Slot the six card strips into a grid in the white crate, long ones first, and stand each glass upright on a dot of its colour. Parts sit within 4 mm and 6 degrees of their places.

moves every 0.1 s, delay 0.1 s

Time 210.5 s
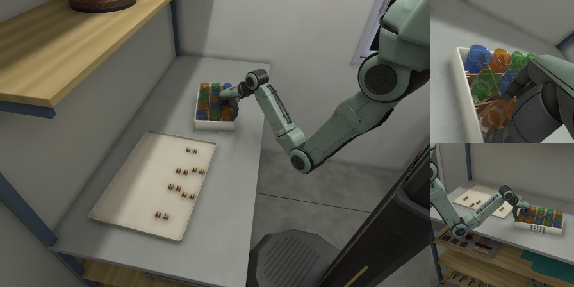C544 R517685489499600502432498573032t519522649i519593650m509553579r487550571e585671408

R499461494500498500500t500499500m499500507r500499506
R495454488499496499500m500500506r500499504
R490458477499495499500t500499500i500504500m500500504
R485467465499495500500t500495500i500507500r500500501
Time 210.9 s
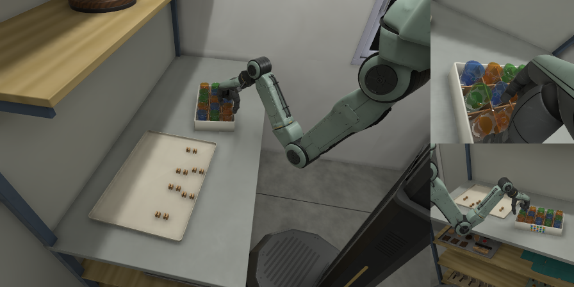C544 R516670487499600502430498571039t520515649i519595650m508553588r487549578e580668414

R483480456499495500500t500495500
R481491452499495499500
R483499457498495499500
R486502465498496500500
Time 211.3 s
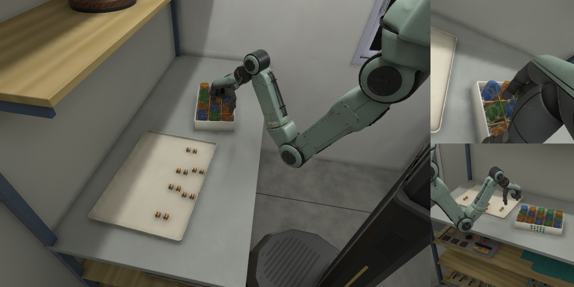C544 R509660469500600502424499566047t519511649i519601650m508553589r487549579e575668411

R491502479
R497501492
hold
hold
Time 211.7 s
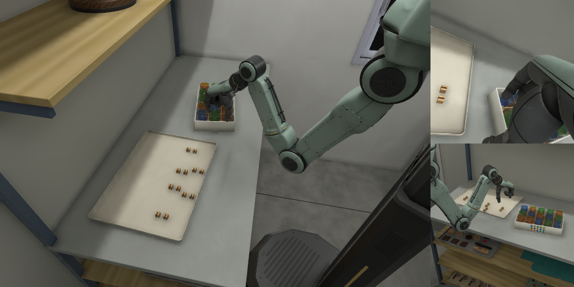C544 R505661458500600501422499563047t519511649i519601650m508553589r487549579e575669407

hold
hold
hold
hold
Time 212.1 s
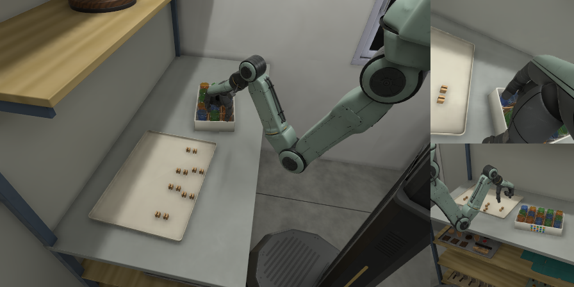C544 R505661459500600500422500563047t519511649i519601650m508553589r487549579e575669407

hold
hold
hold
hold
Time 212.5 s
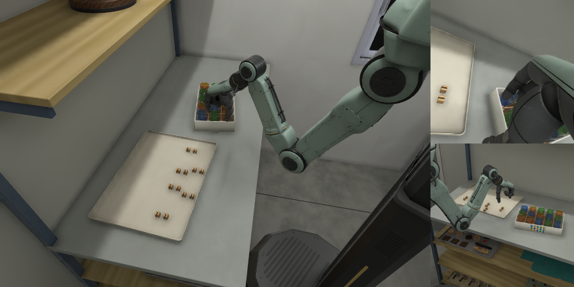C544 R505661459500600500422500563047t519511649i519601650m508553589r487549579e575669407

hold
hold
hold
hold
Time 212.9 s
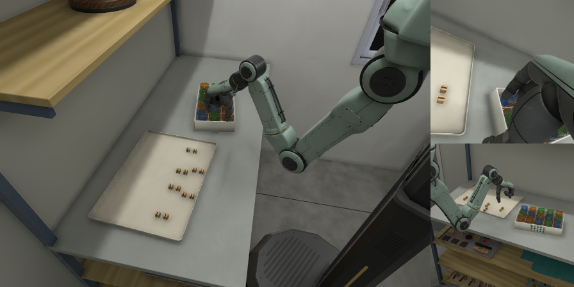C544 R505661459500600500422500563047t519511649i519601650m508553589r487549579e575669407

done
